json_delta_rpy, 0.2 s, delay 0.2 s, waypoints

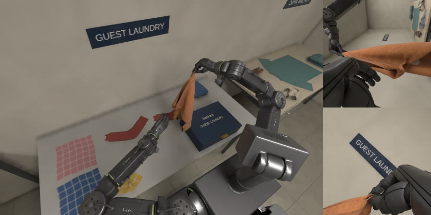R 557 -183 641, 53 18 -83, 78 28 56, 0, tips 15 39 103, 19 46 107, 4 36 104, -11 38 102, -24 40 91. L 492 51 411, 79 -37 -49, 8 85 -52, 48, tips 13 -9 104, 17 -70 105, 3 -70 105, -11 -70 102, -23 -72 92. Base. Camera 86 314 1116, 54 -34 -77, -49 -87 5

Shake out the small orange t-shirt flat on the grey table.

{"right": {"position": {"x": 5.7, "y": 0.2, "z": 0.4}, "rotation": {"roll": 0.0, "pitch": 0.2, "yaw": 8.1}, "thumb": {"thumb_x": 6.0, "thumb_y": 38.8, "thumb_z": -31.2}, "index": {"index_x": -4.2, "index_y": -30.5, "index_z": -17.0}, "middle": {"middle_x": 2.1, "middle_y": -11.9, "middle_z": -8.3}, "ring": {"ring_x": 0.0, "ring_y": -0.2, "ring_z": -0.1}, "little": {"little_x": 0.1, "little_y": 0.0, "little_z": 0.0}}, "left": {"position": {"x": 1.2, "y": -15.6, "z": -4.8}, "rotation": {"roll": 3.7, "pitch": -8.1, "yaw": -8.6}, "grip": 0.61, "thumb": {"thumb_x": 0.0, "thumb_y": -0.1, "thumb_z": 0.0}, "index": {"index_x": 0.5, "index_y": -0.4, "index_z": -0.7}, "middle": {"middle_x": 0.0, "middle_y": 0.1, "middle_z": 0.0}, "little": {"little_x": 0.1, "little_y": 0.0, "little_z": 0.0}}, "base": {"forward": 0.3, "left": 0.0, "turn_left": -0.1}}
